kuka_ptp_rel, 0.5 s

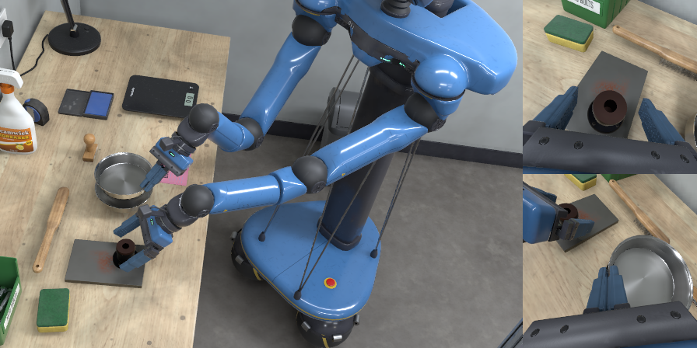R joints -13 45 95 -13 -96 164, 738 -116 105, 70 -6 -71, 24 -92 32, 4. L joints -14 66 37 12 -55 165, 878 -17 56, 68 -33 -65, -44 -90 0, 94. Torso joints 515. Camera 1406 764 1344, -54 -43 -72, -73 67 15

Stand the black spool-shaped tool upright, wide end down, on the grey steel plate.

R: PTP_REL {A1 -0.01, A2 -2.23, A3 -0.17, A4 0.04, A5 2.35, A6 0.54}
R: GRIP(0.3)
L: PTP_REL {A1 0.31, A2 -3.14, A3 12.66, A4 -0.80, A5 -9.38, A6 1.78}
